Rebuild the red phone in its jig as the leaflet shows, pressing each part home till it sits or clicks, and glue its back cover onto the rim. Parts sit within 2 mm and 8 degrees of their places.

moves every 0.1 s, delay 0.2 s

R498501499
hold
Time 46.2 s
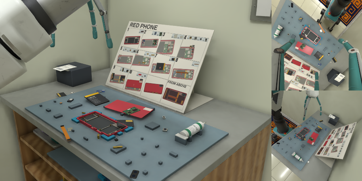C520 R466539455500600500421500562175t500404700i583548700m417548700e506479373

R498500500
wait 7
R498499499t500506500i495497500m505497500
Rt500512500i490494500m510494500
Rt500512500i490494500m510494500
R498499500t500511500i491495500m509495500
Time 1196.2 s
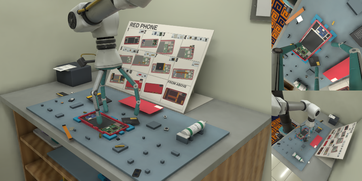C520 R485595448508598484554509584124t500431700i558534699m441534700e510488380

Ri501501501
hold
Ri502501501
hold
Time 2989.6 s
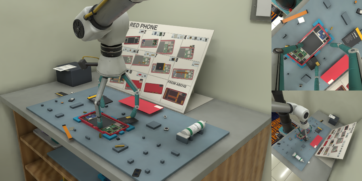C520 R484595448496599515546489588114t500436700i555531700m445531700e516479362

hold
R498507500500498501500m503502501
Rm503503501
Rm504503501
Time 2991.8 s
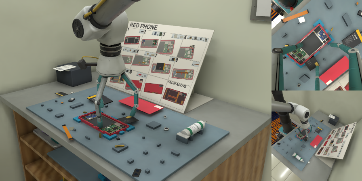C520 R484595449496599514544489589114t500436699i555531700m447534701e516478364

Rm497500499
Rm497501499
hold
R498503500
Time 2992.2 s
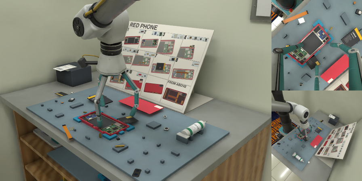C520 R484594448496599515546489588114t500436700i555531700m446532700e517478362

R498508500
R497511500500499500500
R496510501500496500500
R496508501500494500500
hold
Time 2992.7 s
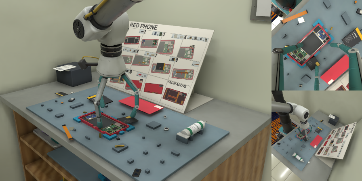C520 R484595448496599515546489588115t500436699i555531700m445532699e516479363

hold
Rm503502501
Rm504502501
hold
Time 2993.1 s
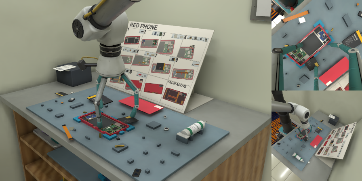C520 R483596449496599514542489590116t500436699i555531700m442531699e516478364

Rm504503502
Rm505502502
Rm505502502
Rt500501501
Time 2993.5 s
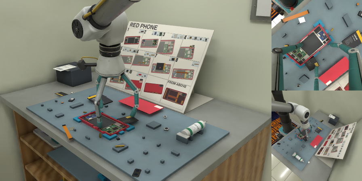C520 R483595449497599514542489590116t500435699i555531700m443532699e516479365

hold
Rt500502501
hold
Rm504501501
hold
Rm504500501
Rt500503500
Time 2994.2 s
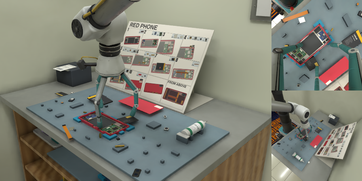C520 R483595449497599514542489590116t500435699i555531700m445533699e516478365

Rm504499501
R499505498501501502500
R500499497501504501500
R500496497501505501500m503498501
hold
Rt500499500
Rm498500500
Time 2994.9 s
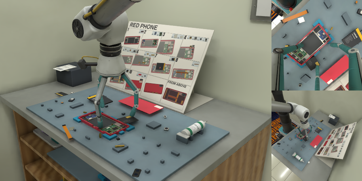C520 R484595448497599514546489588112t500438700i555531700m448533700e516479363

Rt500498500m497500499
Rm497500499
hold
R499504499
R499509499
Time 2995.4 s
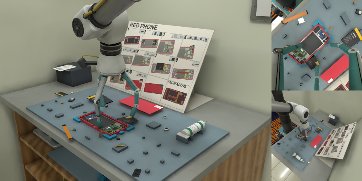C520 R484594448496599515546489588115t500436700i555531700m445532699e516478362

R497510500500497500500
R496508502500494501500
hold
R497507501m501501501
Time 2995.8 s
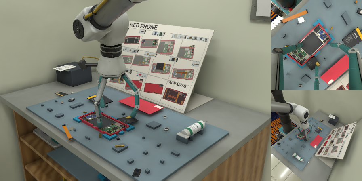C520 R484595448496599514545489589115t500436699i555531700m444531699e516479363

Rm503502501
Rt500501500m504503501
Rm505504502
hold
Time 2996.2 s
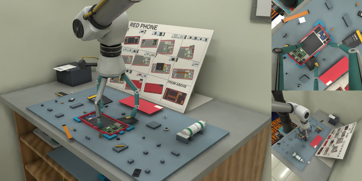C520 R483595449496599514542489590116t500435699i555531700m442530699e516479364

Rm506504502
Rm506504502
Rt500501501m507505502
Rm507505501
hold
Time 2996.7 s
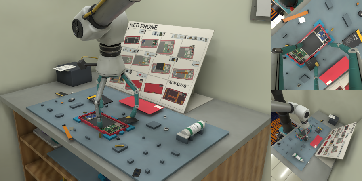C520 R483595449496599514543489590116t500435699i555531700m442530699e516479364

Rm507505501
Rt500502500
hold
Rm506503501
Rt500502501
hold
